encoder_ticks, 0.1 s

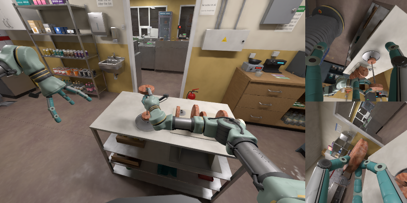R joints 72 20 -89 95 -1 -75 -66, 711 -1 295, 98 21 4, 5 -2 -100, 15, tips 0 -23 146, 3 10 142, -7 10 141. L joints 109 53 -98 70 -99 115 22, 545 351 332, -1 -38 -93, 76 60 -25, 142, tips 0 82 147, 71 -41 147, -71 -41 147. Torso joints 437. Base. Camera 116 -2 650, 82 -4 -57, -5 -100 0
2865,2274,1041,3128,2033,1198,1301,15,0,-23,146,3,10,142,-7,10,141,3292,2651,930,2847,926,3357,2296,142,0,82,147,71,-41,147,-71,-41,147,437,0,0,2048

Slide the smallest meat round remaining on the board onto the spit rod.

2826,2264,1025,3089,1972,1215,1332,22,0,11,125,-23,-13,114,18,-10,118,3292,2651,930,2848,926,3357,2295,142,0,82,147,71,-41,147,-71,-41,147,437,0,0,2048
